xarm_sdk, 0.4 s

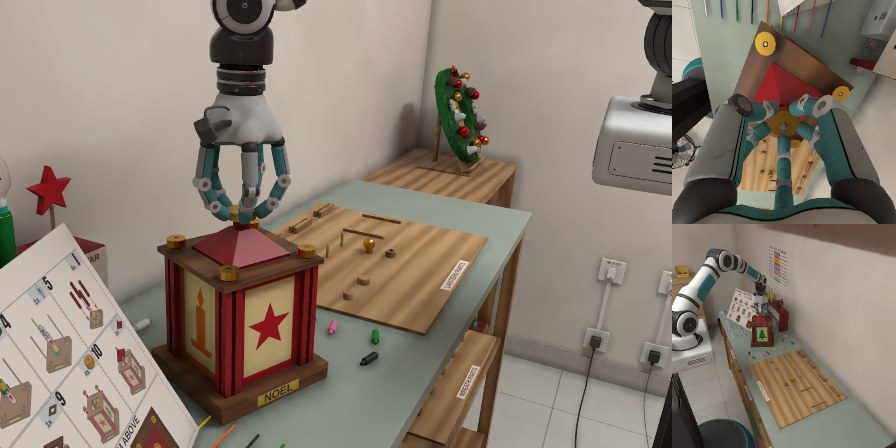R 578 397 252, -1 0 -100, 69 -72 -1, 34, tips 0 -25 146, 23 -8 146, 14 20 146, -15 21 146, -24 -8 146. Base. Camera 155 1086 526, 36 -87 -34, -91 -40 6
arm.set_servo_cartesian([577.7, 396.6, 252.2, -179.3, 0.4, 43.8])
arm.set_gripper_position(181)
arm.move_thumb(0.0, -24.6, 146.4)
arm.move_index(23.3, -8.1, 146.4)
arm.move_middle(14.4, 19.8, 146.3)
arm.move_ring(-14.8, 20.6, 146.4)
arm.move_little(-24.5, -7.7, 146.1)
base.move(0.0, 0.0, 0.0)

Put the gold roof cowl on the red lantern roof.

arm.set_servo_cartesian([577.4, 396.6, 250.6, -179.3, 0.4, 43.8])
arm.set_gripper_position(194)
arm.move_thumb(0.0, -25.5, 146.4)
arm.move_index(25.0, -8.1, 146.6)
arm.move_middle(14.6, 21.4, 146.5)
arm.move_ring(-16.4, 21.7, 146.8)
arm.move_little(-26.0, -8.1, 146.4)
base.move(0.0, -0.2, 0.0)
